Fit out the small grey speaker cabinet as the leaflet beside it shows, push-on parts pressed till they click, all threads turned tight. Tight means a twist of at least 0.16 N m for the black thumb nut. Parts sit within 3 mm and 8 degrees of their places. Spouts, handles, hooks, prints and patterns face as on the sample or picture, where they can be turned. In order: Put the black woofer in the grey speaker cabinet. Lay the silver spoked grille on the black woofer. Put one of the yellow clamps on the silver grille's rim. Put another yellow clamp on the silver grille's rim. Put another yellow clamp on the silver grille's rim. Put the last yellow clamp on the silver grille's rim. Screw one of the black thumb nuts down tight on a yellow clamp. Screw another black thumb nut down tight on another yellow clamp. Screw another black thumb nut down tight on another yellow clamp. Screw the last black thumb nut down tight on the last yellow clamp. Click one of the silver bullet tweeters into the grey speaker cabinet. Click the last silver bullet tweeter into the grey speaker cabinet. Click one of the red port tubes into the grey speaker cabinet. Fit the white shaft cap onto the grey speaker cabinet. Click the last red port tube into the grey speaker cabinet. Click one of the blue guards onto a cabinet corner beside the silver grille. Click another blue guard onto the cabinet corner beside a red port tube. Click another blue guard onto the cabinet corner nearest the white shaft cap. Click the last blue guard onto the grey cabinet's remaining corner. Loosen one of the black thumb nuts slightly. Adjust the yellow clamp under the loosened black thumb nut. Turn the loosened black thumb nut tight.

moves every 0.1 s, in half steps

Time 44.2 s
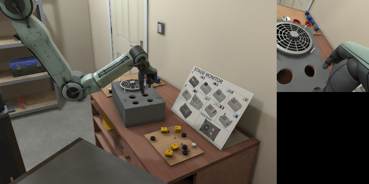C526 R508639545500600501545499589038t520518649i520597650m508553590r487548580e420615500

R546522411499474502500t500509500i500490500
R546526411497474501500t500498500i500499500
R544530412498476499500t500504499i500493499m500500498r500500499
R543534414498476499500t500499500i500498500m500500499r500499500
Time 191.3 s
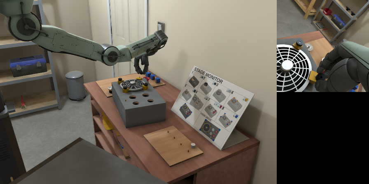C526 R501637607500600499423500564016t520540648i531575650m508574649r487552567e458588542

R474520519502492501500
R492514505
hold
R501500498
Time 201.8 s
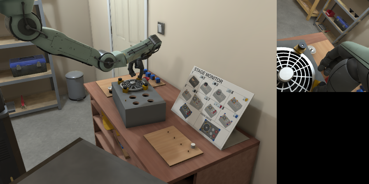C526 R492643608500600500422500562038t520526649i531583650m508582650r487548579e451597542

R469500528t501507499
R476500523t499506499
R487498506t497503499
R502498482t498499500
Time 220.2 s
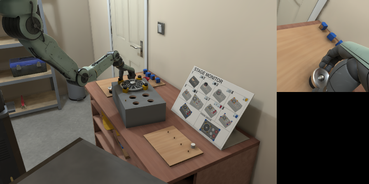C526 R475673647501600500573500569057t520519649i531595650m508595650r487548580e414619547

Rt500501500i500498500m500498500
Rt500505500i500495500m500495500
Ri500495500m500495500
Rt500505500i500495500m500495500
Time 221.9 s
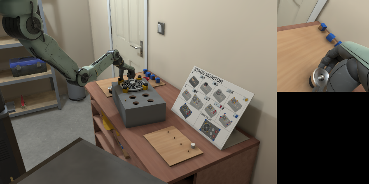C526 R475670647501600500573500569046t520524649i531589650m508589650r487550570e415619547

R502418492
R507408476r500502499
R514408462499502502500
R519416446499504502500
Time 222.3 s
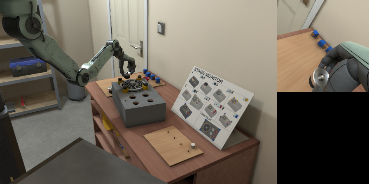C526 R477651642501600500573499568046t520524649i531589650m508589650r487551568e416619546

R524424435
R527436425497502501500
R529442419499504502500
R530452413
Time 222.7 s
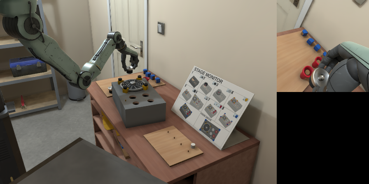C526 R482637626500600501575499566046t520524649i531589650m508589650r487552568e419621541

R534458410498502499500
R533466408497502501500
R534472406497504501500
R534476406
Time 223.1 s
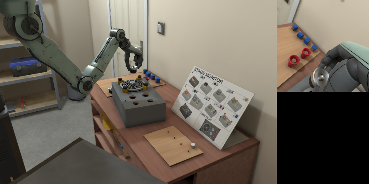C526 R490629607501600500576499565046t520524649i531589650m508589650r487552568e423624533

R534482403499504502500
R534488403499504502500
R536494403
R535502404497502501500
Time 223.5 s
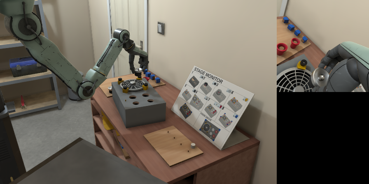C526 R497626585500600500578499563046t520524649i531589650m508589650r487552568e426627524

R535508404497504501500
R534518406500504500500
R531532411500504500500
R524546426
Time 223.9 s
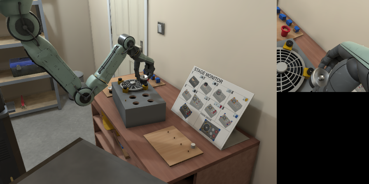C526 R505631565500600500579500561046t520524649i531589650m508589650r487552568e426630513

R519558446
R511554471t502519496
R504538490498502499500
R498518499
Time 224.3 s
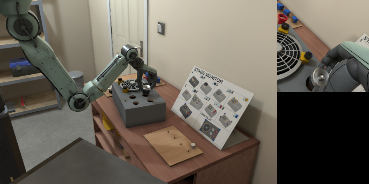C526 R507642557500600500580500560046t520524649i531589650m508589650r487552568e421633507

hold
hold
hold
R500500500
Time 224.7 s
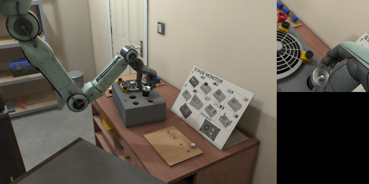C526 R507643557501600500580500560046t520524649i531589650m508588650r487552568e421634507

R500502500
R498506499503500499500
R499508497
R499510497
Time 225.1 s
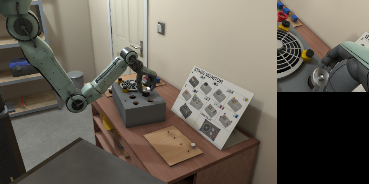C526 R507645557501600501580499560046t520524649i531589650m508588650r487552568e419634506

R500508500
R500508500
R500510500
R498510499
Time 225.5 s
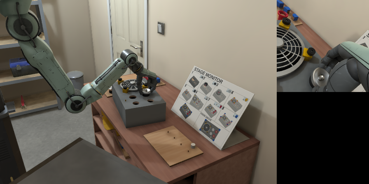C526 R507647557501600501580499560046t520524649i531589650m508588650r487552568e418635506

R498508499
R500508500
R500508500
R500508500
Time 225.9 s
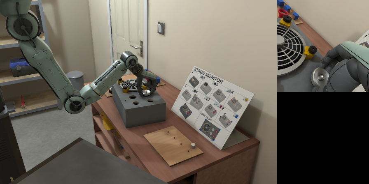C526 R507649557501600501580499560046t520524649i531589650m508588650r487552568e417635505

hold
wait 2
Rt502515497i499492499m500493498
Rt501506499i499497499m500497499
Rt500499500i500501500m500501500
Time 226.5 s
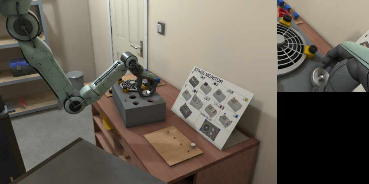C526 R507650557501600501580499560047t521523649i531589650m508588650r487552568e417635505

hold
Ri500501500m500501500
Rt499500500m500501500
R498494499t500498500i500502500m500503500
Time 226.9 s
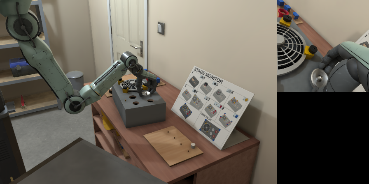C526 R507650557501600501580499560050t520521649i531591650m508590650r487552568e417635505

R500490500t500494500i500506500m500505500r500499503
R501482503t500495500i500505500r500499506
R501478503499500502500t499504500i499497500m500497500r500497511
R502484501t499509500i499491500m500492500
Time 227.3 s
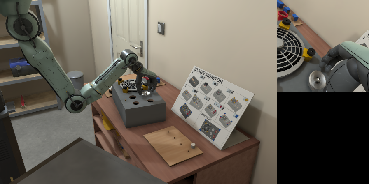C526 R507646557500600500580499560058t520518649i531595650m508594650r487550575e419634506

Rt500512500i500488500m500489500
Rt500512500i500489500m500489500
Rt500502499i500499499m500499499
R500502500t500508498i500496499m500496499r500500498
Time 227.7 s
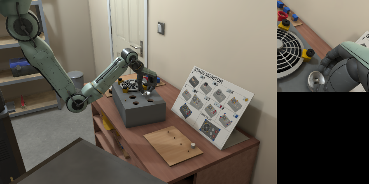C526 R507645557500600500580500560032t519531649i531582650m508582650r487548579e419634506

Rt500501500i500496500m500497500r500500501
R500502500t500502501i500497501r500500501
R500504500t500499500i500501500m500499500r500500501
R500510500t501509498i500496499m500495499r500500498
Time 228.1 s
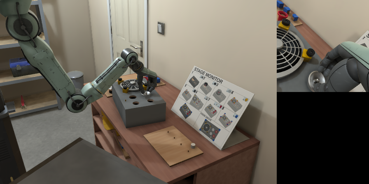C526 R507646557500600500580500560028t519533649i531580650m508579650r487548580e419634506

R498516499t500501500i500499500m500499500r499500500
R498518499t500498501r500500501
R498522499m500502501r500500501
R500530500t499495501
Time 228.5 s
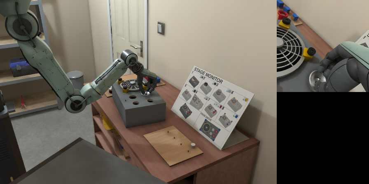C526 R507647557501600501580499560022t520537648i531578650m508578650r487548580e418635506

R500536500t499494501
R500538500t499494502m500501500
Rt499493502
hold
